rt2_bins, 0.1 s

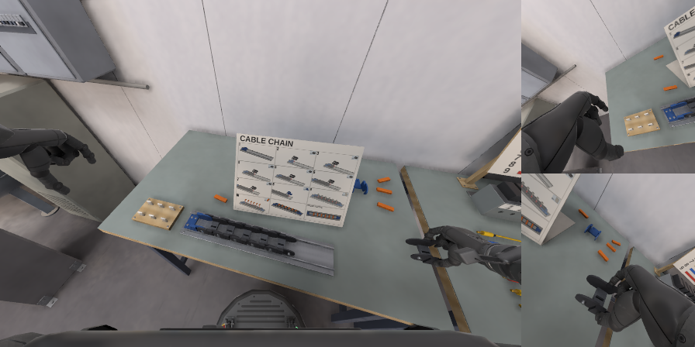R 238 -491 104, 0 0 -100, 98 -22 0, 33, tips 15 15 124, 15 81 125, 7 45 63, -10 43 55, -22 42 51. L 327 402 338, 1 0 -100, -100 0 -1, 49, tips 15 -3 124, 15 -90 125, 6 -43 74, -10 -40 66, -21 -39 60. Base. Head 0 48. Camera 67 0 623, 67 0 -74, 0 -100 0

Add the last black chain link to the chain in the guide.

0 131 128 129 128 128 125 208 128 128 128 128 128 128 128 128 128 128 128 128 128 128 128 128 128 128 128 128 128 125 128 128 128 128 128 128 128 128 128 128 128 128 128 128 128 128 128 128 128 128
